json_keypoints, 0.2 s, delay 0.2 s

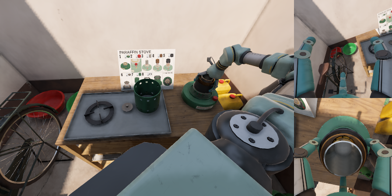R 303 -720 1006, 26 -9 -96, -76 -63 -14, 118, tips 0 -68 147, 58 35 147, -56 33 147. L 474 309 1394, 86 -38 -35, -39 -92 5, 142, tips 0 82 147, 71 -41 147, -71 -41 147. Base. Head -38 49. Camera 85 -50 1515, 52 -41 -75, -62 -78 0
{"right": {"points": [272.5, -708.6, 1121.4, 355.8, -675.9, 1015.8, 251.0, -763.6, 996.2], "thumb": [0.0, -68.0, 146.8], "index": [57.7, 35.3, 146.7], "middle": [-56.1, 33.4, 146.9]}, "left": {"points": [371.1, 355.0, 1435.1, 442.2, 234.7, 1397.4, 505.6, 383.7, 1389.8], "thumb": [0.0, 82.0, 146.6], "index": [71.1, -41.0, 146.5], "middle": [-71.1, -41.0, 146.5]}, "base": [0.0, 0.0, 0.000], "head": [-0.668, 0.850]}

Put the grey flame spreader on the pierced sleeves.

{"right": {"points": [272.2, -708.7, 1163.0, 362.1, -670.5, 1058.7, 244.2, -769.1, 1036.5], "thumb": [0.0, -76.0, 146.8], "index": [64.7, 38.4, 146.7], "middle": [-64.8, 37.8, 147.0]}, "left": {"points": [371.0, 355.1, 1435.2, 442.1, 234.7, 1397.5, 505.5, 383.7, 1389.7]}, "base": [0.1, 0.0, 0.000], "head": [-0.667, 0.850]}
